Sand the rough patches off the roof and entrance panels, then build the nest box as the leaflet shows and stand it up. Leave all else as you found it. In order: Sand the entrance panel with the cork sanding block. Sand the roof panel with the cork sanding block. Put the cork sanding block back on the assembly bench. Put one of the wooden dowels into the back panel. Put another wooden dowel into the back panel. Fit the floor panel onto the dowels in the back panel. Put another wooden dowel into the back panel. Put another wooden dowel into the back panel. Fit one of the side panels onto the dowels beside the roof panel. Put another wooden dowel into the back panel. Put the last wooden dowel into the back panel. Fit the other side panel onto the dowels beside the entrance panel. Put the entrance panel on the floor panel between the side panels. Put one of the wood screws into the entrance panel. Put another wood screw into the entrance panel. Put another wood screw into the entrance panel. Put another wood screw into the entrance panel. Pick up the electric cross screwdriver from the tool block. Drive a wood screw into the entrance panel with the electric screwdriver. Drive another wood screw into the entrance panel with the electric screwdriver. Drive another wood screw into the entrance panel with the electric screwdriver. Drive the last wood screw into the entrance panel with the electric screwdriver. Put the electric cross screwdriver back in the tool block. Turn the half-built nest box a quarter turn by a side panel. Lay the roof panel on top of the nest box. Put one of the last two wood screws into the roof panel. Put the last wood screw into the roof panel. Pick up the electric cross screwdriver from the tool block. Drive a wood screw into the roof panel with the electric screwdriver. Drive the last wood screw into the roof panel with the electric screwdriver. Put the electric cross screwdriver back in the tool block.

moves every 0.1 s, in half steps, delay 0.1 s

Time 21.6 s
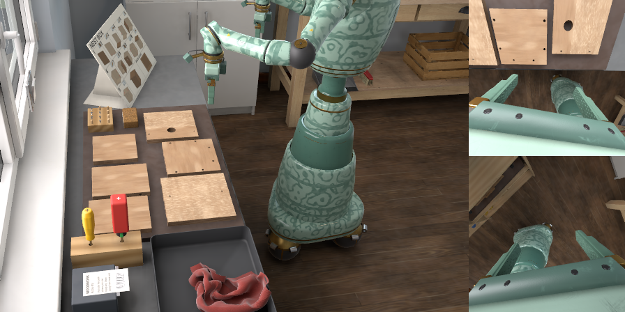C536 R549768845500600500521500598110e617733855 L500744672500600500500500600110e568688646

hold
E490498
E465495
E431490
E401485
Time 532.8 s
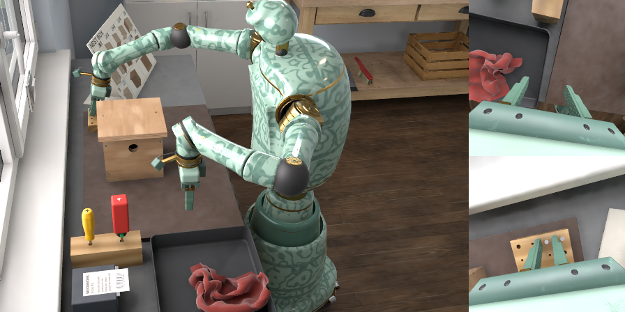C536 R390788697473596494479500598015e469716728 L489755547500600500482500598070e551701510

hold
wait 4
R502500502
hold
hold
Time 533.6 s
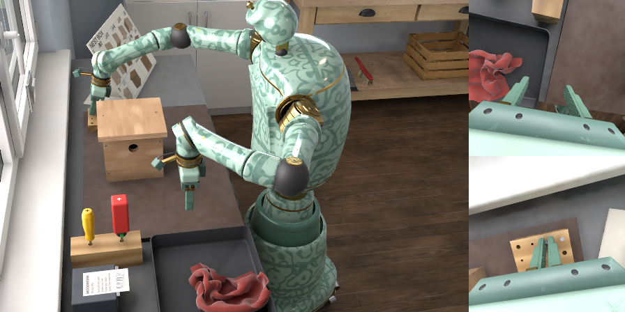C536 R390788697473596494479500598006e469716728 L489755547500600500482500598070e552701510

R500484502
R502468502
R502456500
R502450498
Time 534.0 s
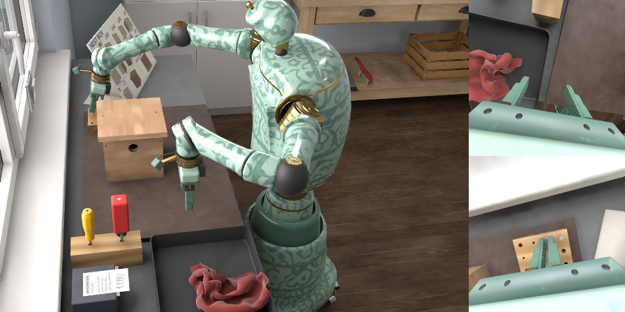C536 R390782697473596495479500598006e470714730 L489755547500600500482500598070e551701510

R502420498
R502388498e507442507
R504372499e508434502
R509370498e509436498
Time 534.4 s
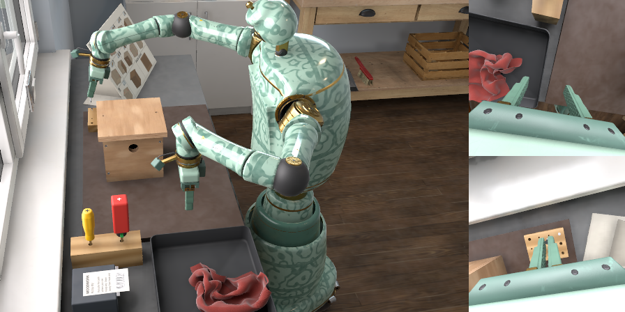C536 R390765697473596495479499598006e470707731 L489755547500600500482500598070e551701510

R522376484498500500500e512438502
R541390467
R570422447
R591456431500498498500
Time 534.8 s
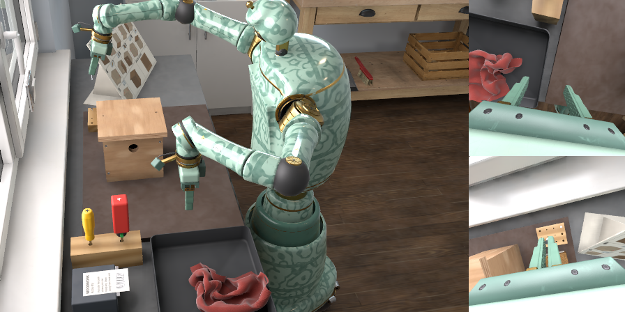C536 R398740691472596494479500598006e474691734 L489755547500600500482500598070e551701510

R602480420
R602492417
R605496415e512460490
R607494415e510456480
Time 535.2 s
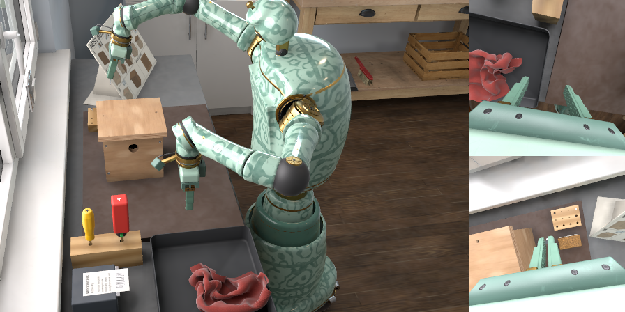C536 R418737674472596494478499598006e478684735 L489755547500600500482500598070e551701510

R607494415e508458471
R607494415e506460462
R606496417501500496500e504462452
R604498419
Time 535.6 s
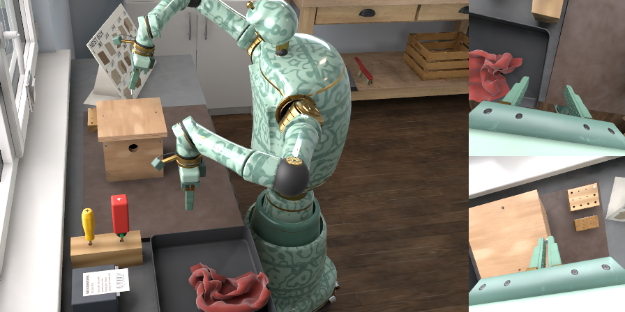C536 R437736659472596494479499598006e479677730 L489755547500600500482500598070e551701510

R597508424
R587516432
R555514458
hold
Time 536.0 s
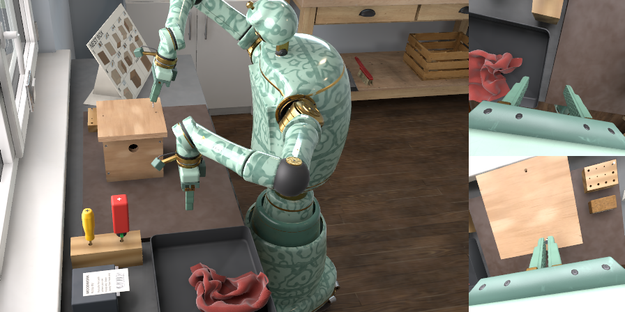C536 R456737643472596495479499598006e480669717 L489755547500600500482500598070e551701510

hold
hold
R501500496
R502502492500500498500
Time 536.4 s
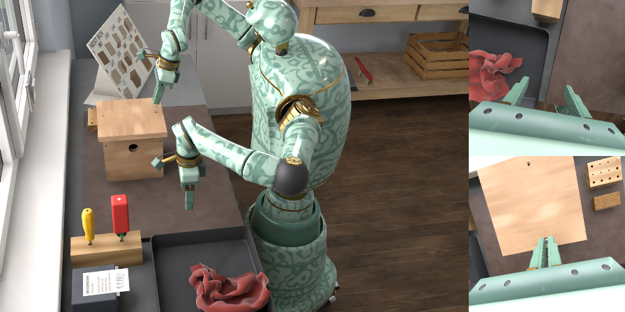C536 R456738643473596494479500598006e480670717 L489755547500600500482500598070e551701510

hold
hold
R502500500
hold
R502500500
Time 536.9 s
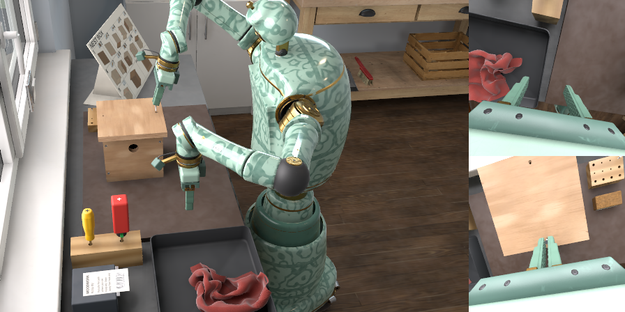C536 R456738642474596495479500598006e479670716 L489755547500600500482500598070e551701510

R502502500
R502504500
R502506500
R502506500
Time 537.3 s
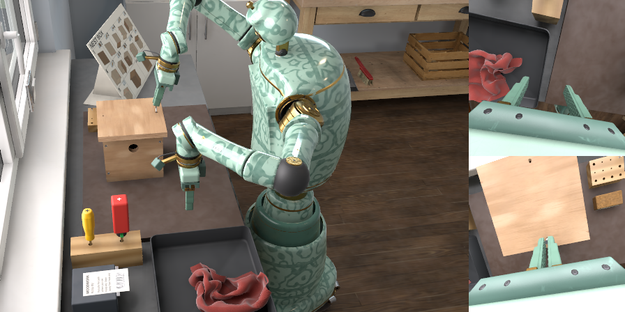C536 R457739642474596495479500598006e479670716 L489755547500600500482500598070e551701510

R502508500
R502508500
hold
R500502500
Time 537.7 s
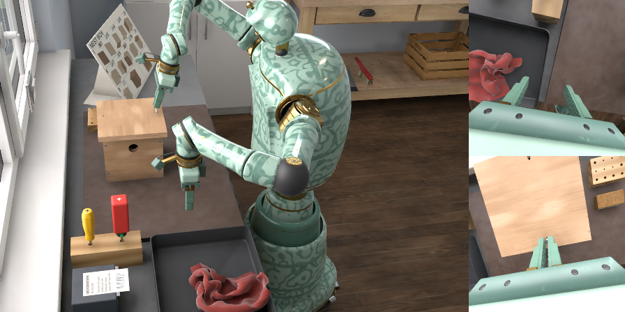C536 R457741642474596495479500598006e479671716 L489755547500600500482500598070e551701510

hold
hold
R502508500
R502516500500500500514
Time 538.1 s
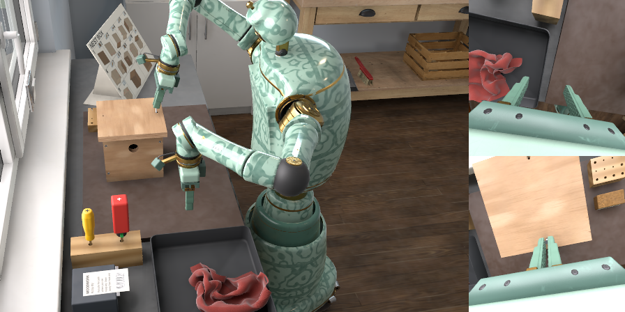C536 R457741642474596495478500598006e478671715 L489755547500600500482500598070e551701510

R502514502
hold
hold
hold
hold
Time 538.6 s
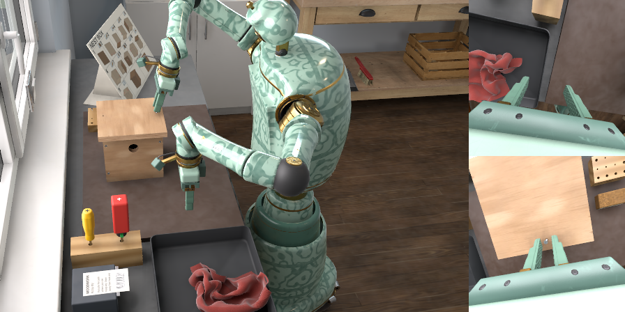C536 R457743642474596495478500598020e478672715 L489755547500600500482500598070e551701510

R500492500
R500484500
R502478500
R499478504
R484474527
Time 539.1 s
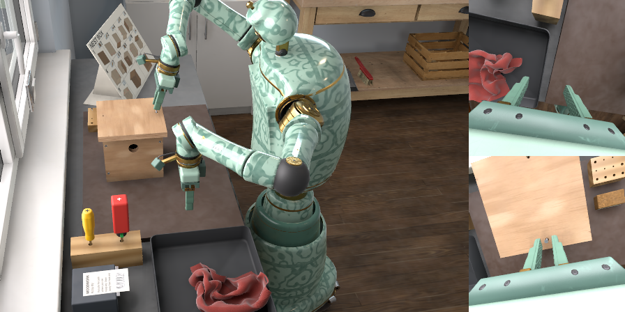C536 R457740642474596495478499598020e479670716 L489755547500600500482500598070e551701510

R469472555
R453494582
R444522597
R436538603
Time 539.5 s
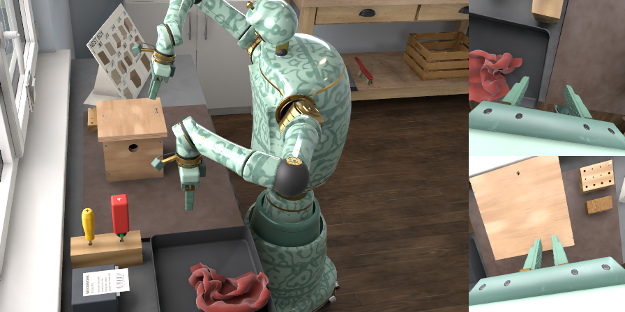C536 R449738655474596494478500598020e480675730 L489755547500600500482500598070e552701510

R433538601500500502500
R430538596
R425538591
R416540585502502502500
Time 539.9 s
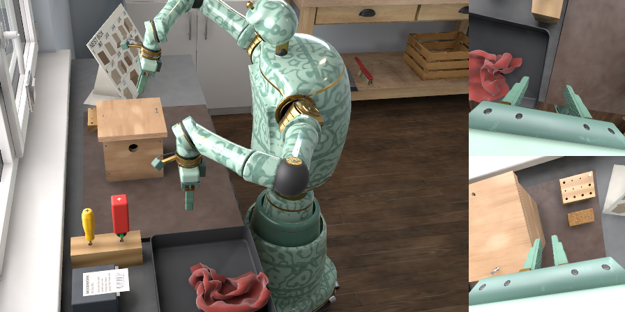C536 R436746675474596494478500598020e482686745 L489755547500600500482500598070e552701510

R407540577
R401538568
R398536559
R394536552
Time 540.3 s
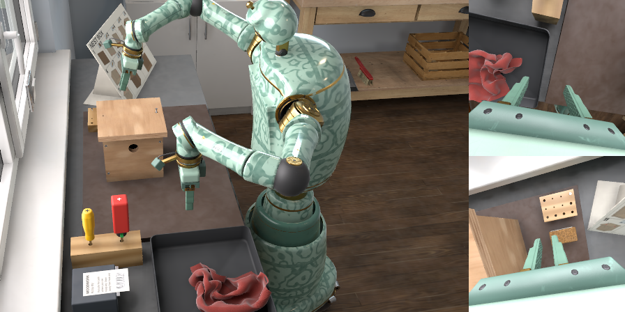C536 R416755691474596494478500598020e480695746 L489755547500600500482500598070e552701510

R392538548
R398550543
R411568535499502504500
R436592524e475556450
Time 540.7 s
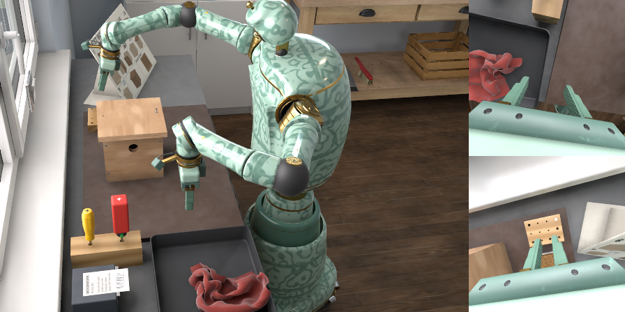C536 R397763701475597494478500598020e474702739 L489755547500600500482500598070e552701510

R461602513e484556460
R483568503
R495524497
R499500496
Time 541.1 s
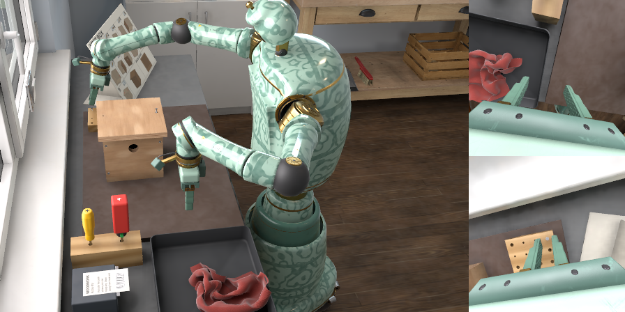C536 R388781705474596494479500598020e470713731 L489755547500600500482500598070e551701510

hold
hold
R500498500
hold
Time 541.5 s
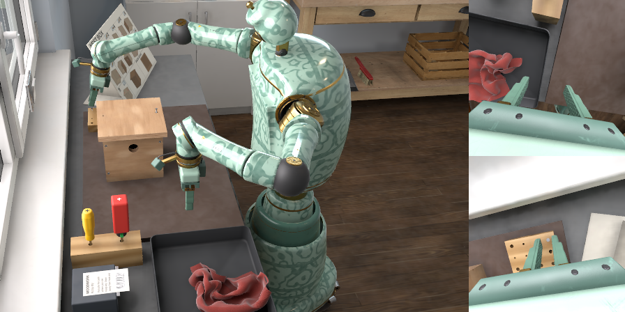C536 R388782704473596494479500598020e470713731 L489755547500600500482500598070e552701510

R500496498
hold
hold
hold
R502514502
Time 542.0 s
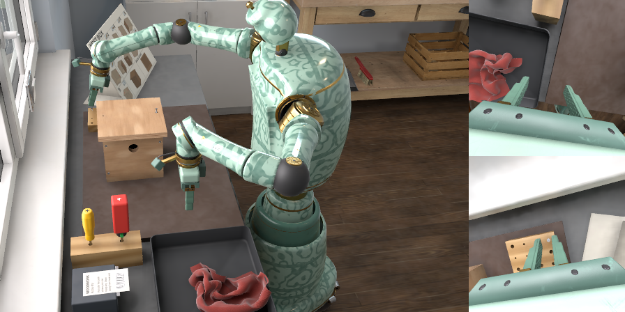C536 R388781704473596494479500598020e470713731 L489755547500600500482500598070e551701510

R503530505
R503532505
R502522502
R500510500
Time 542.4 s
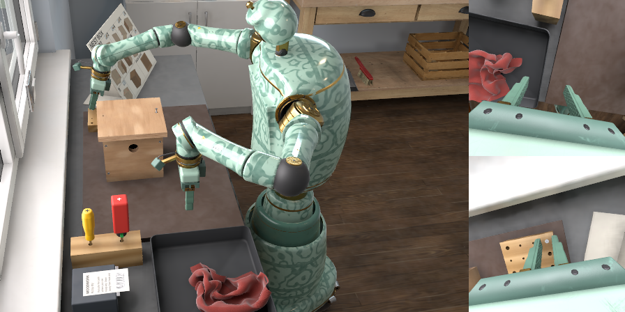C536 R389786705473596494479500598020e470716731 L489755547500600500482500598070e551701510

hold
hold
R502498500502502502480
hold
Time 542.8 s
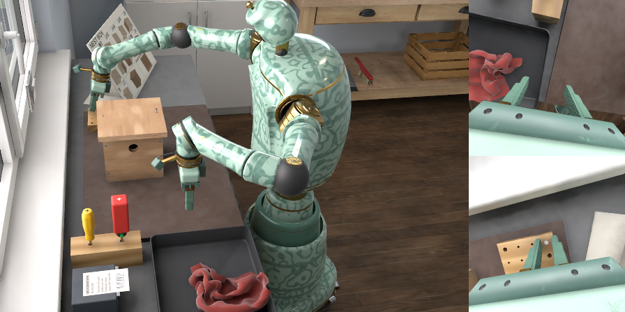C536 R388787705473596494479500598020e470717730 L489755547500600500482500598070e551701510

R502500500500500500500
R500500500
hold
hold
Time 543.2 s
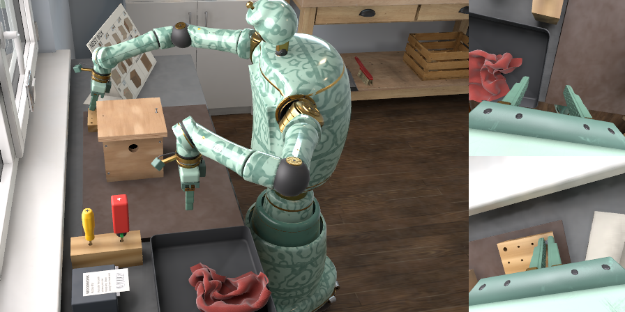C536 R388787705473596495480500598006e470717730 L489755547500600500482500598070e551701510

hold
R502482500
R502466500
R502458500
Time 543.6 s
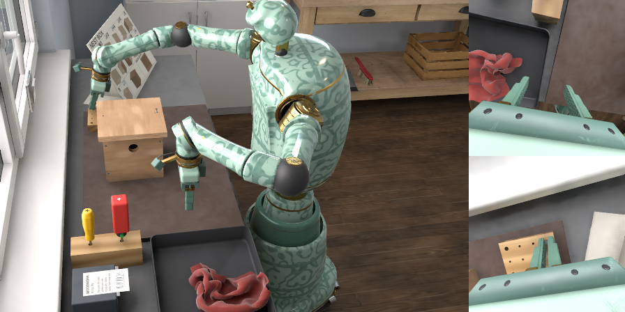C536 R388785705473596495479500598006e470716731 L489755547500600500482500598070e551701510

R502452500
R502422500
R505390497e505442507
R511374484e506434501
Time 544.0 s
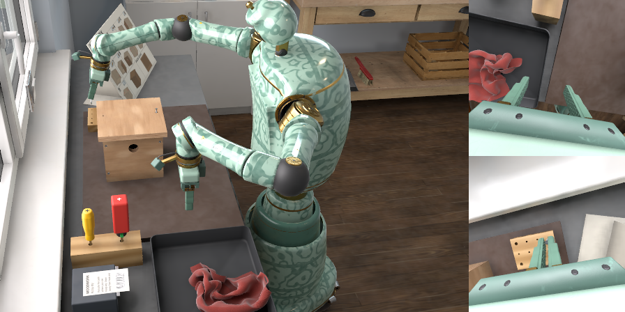C536 R388769704472596495480500598007e471707733 L489755547500600500482500598070e551701510

R517380467e507438493
R528402434498498498500e504446482
R537428407e503452474
R544446391
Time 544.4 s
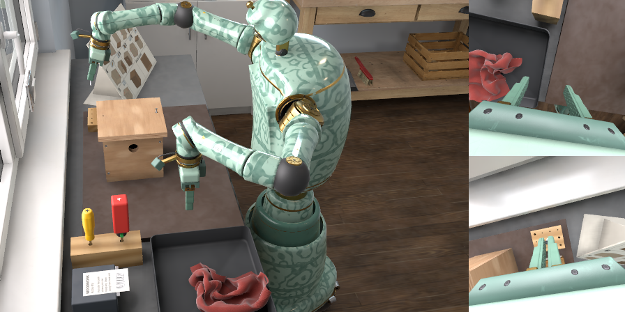C536 R393748692473596494479500598006e472695731 L489755547500600500482500598070e551701510

R547458387
R548462383500498500500
R548464383
R548462383
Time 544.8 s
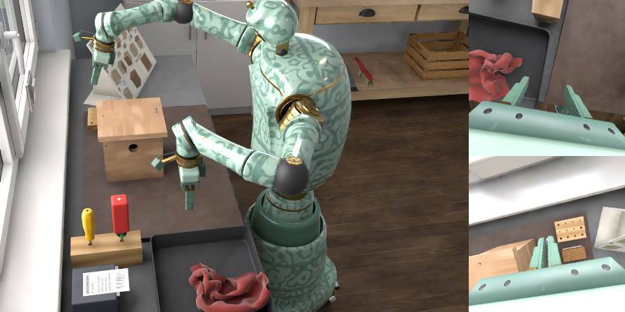C536 R402740668472596494479500598006e471688720 L489755547500600500482500598070e551701510

R548464385500498498500
R548462385e506468418
R547470389e510472418
R540498402e506490428
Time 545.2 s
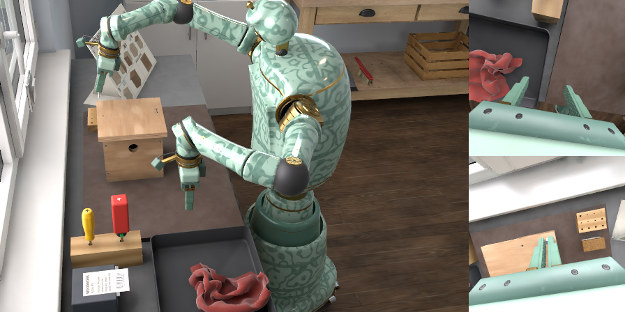C536 R412732644473596495478499598006e472682704 L489755547500600500482500598070e551701510

R532528421
R517530455
R507512485
hold
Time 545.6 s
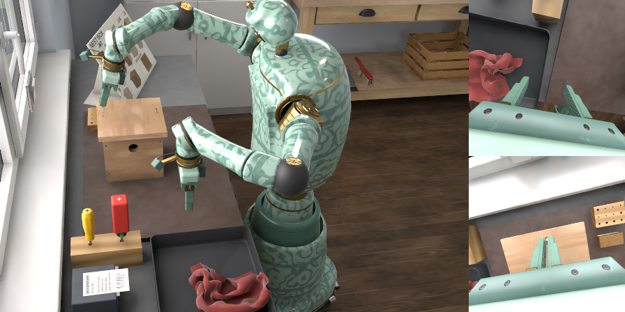C536 R416737633473596495478499598006e472684696 L489755547500600500482500598070e551701510

hold
hold
hold
R502504500
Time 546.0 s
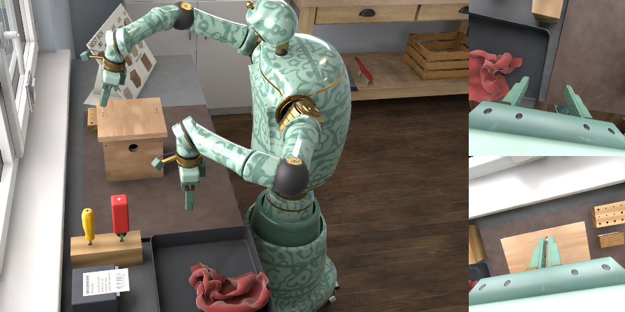C536 R416737633473596494478499597006e472684696 L489755547500600500482500598070e551701510

R506510499
hold
R502502500
hold
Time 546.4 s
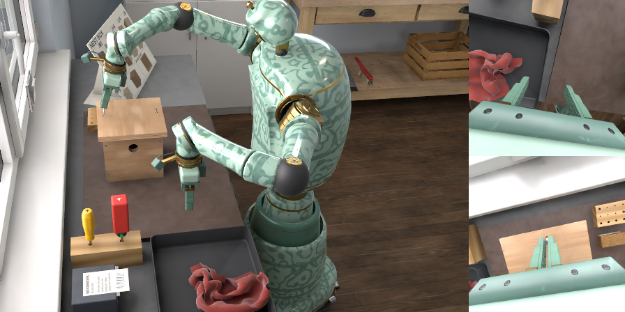C536 R416738633473596494478499598006e472684697 L489755547500600500482500598070e552701510

hold
R502500500
hold
R500500500
R498502500
R496506497
R498508498
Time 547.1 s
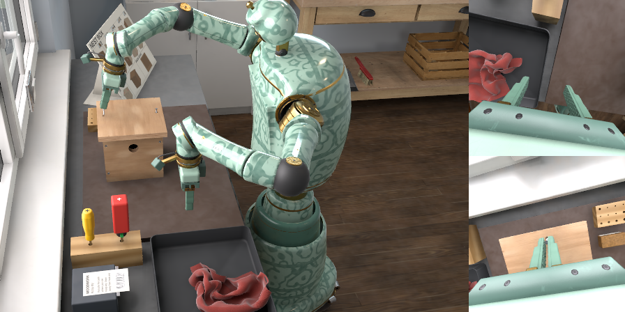C536 R416739632473596494478499597006e471685696 L489755547500600500482500598070e551701510

R500508500
R502508502
R500506502
hold
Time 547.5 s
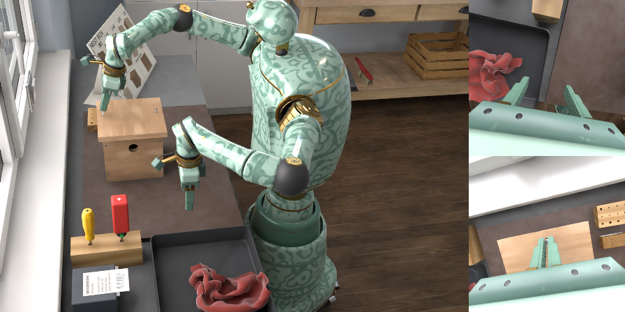C536 R416741632473596494478499597006e471686696 L489755547500600500482500598070e551701510

R502500500
hold
hold
R500508500
R500516500500500500514
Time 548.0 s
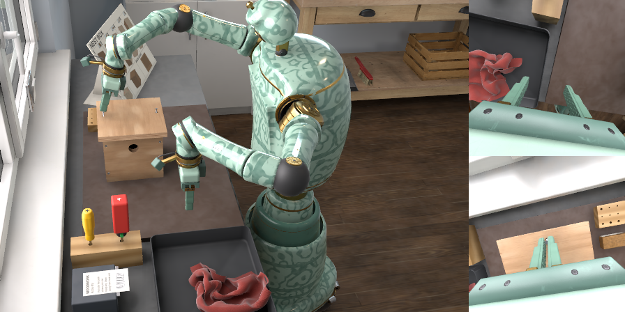C536 R416742632473596494478499597006e471686696 L489755547500600500482500598070e551701510

R502514500
hold
hold
hold
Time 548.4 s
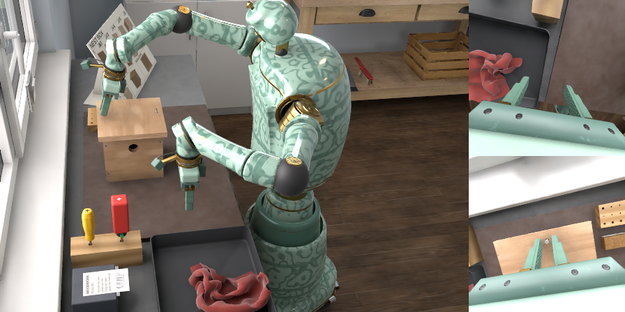C536 R416744632473596494478499597020e471687696 L489755547500600500482500598070e551701510

hold
R500494500 L502494500
R502480500e500500500 L502482500e502488500
R504464501e502496500 L502466500e502480500
R504450503e506488499 L504452501500500502500e502474502
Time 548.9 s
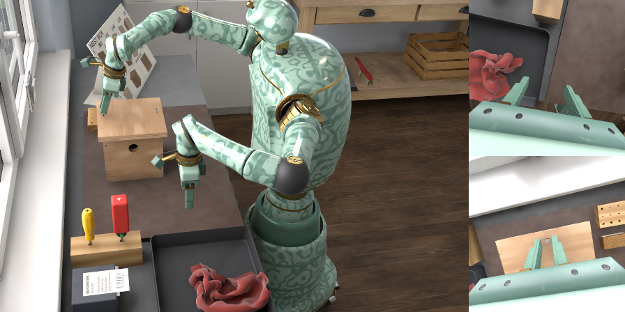C536 R416740632473596494478499597020e471686696 L489752547499600500482500598070e552699510

R504448503e507482493 L504448501e504470503
R502454500e510480492 L502454500e501466504
R500460500e510478492 L500458500e499464504
R500464502e510478492 L500462500e501466504
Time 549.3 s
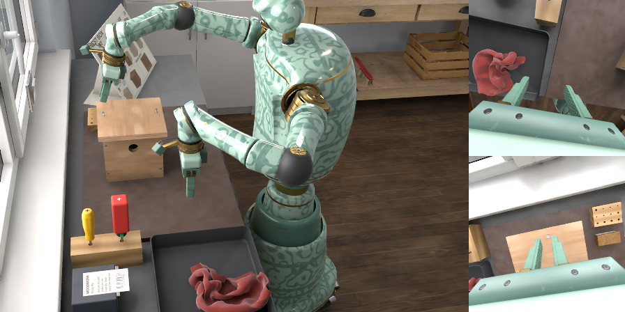C536 R416729632473596494478500597020e473682695 L489741547499600500482500598070e552692511

R502464500e510478492 L502462500e501466504
R500456500e511474488 L500456500e501462504
R500460500e511478488 L500458500e499464504
R500468502e509484487 L500466502e499466504
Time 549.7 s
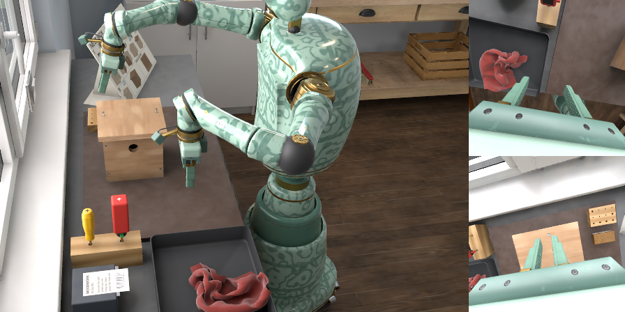C536 R416721632473596494478499597020e475677693 L489733547499600500482500598070e553684512

R500478502e508490489 L500476500500500498500e499472504
R500492502500500498500e504502491 L500490500e498490502
R500500500e500508492
hold
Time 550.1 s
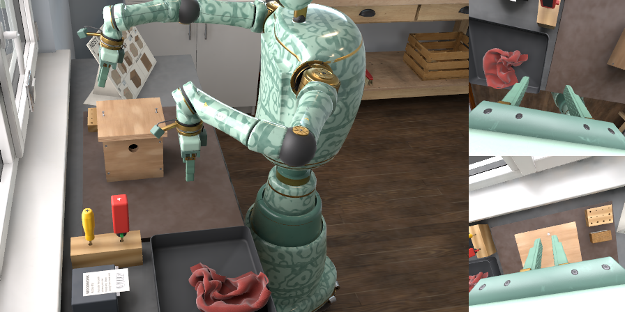C536 R416719633474596494478500597020e476676691 L489730547500600500482500598070e552681513

hold
hold
B500499499
B501496490
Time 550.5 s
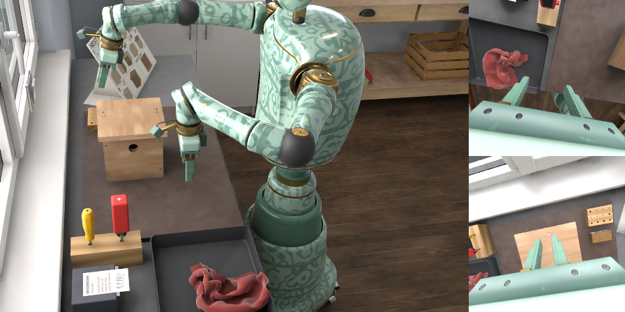C536 R416718633473596494478499597020e476677691 L489730547500600500482500598070e552681513

B502490474
B503484457
B503478444
B504475435
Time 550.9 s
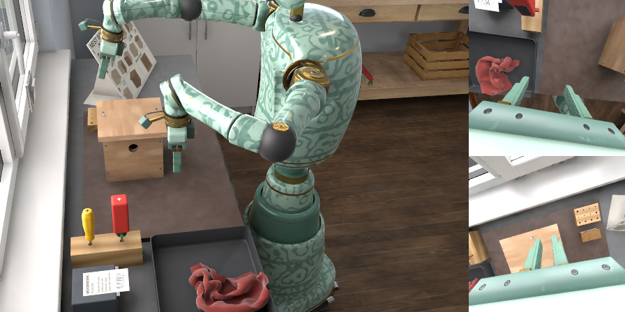C536 R413718657473596498489499599020e479677708 L476730564500600500493500600070e535681522

B504474432
B504475435
B503478444
B503483456
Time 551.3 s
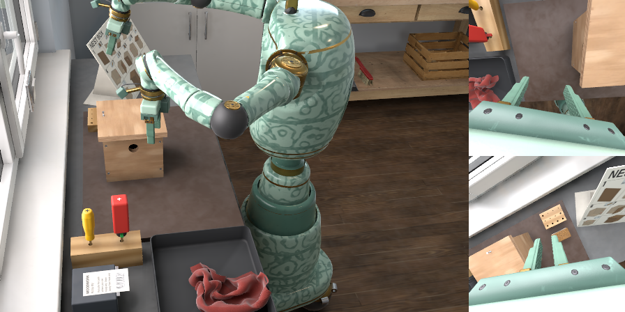C536 R413719697473596502507500600020e488677735 L458730594500600500512500599070e509681542

B502490473
hold
hold
hold
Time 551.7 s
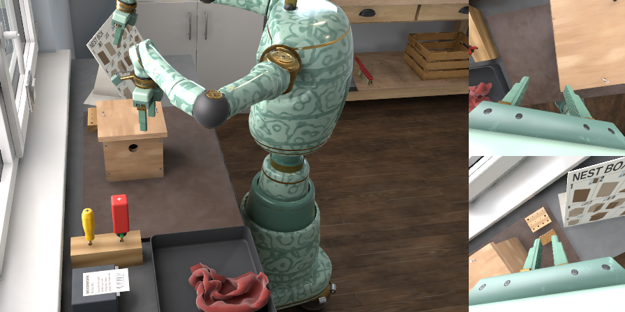C536 R415718707473596503512500599020e492677742 L455730602500600500517500599070e503681548

hold
hold
hold
hold
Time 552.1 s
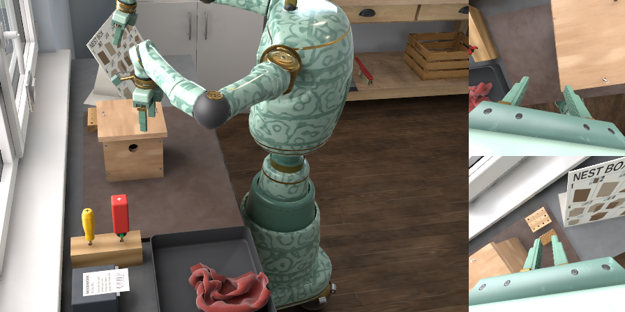C536 R415718707473596504512500599020e491677741 L455730602500600500517500599070e503681548

hold
hold
R521476519500500498500 L498480470500494500500
R542458538499500496500 L494468432500488500500
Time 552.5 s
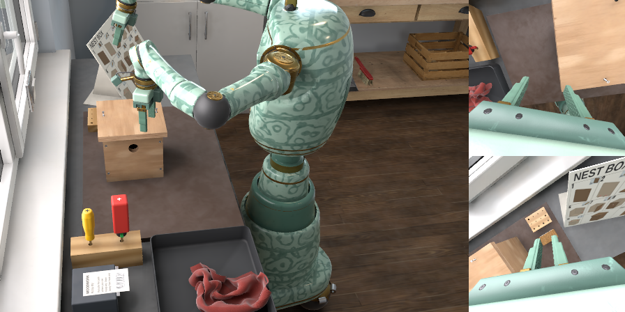C536 R416717708474596504512499599020e492676743 L455729599500600500515500599070e504681547

R563472559499502494500 L492482404500484500500
R578504573499502490500 L490506388500482500500
R585524582498502488500 L486520379500480500500
R585528582498502488500 L486524379500478500500
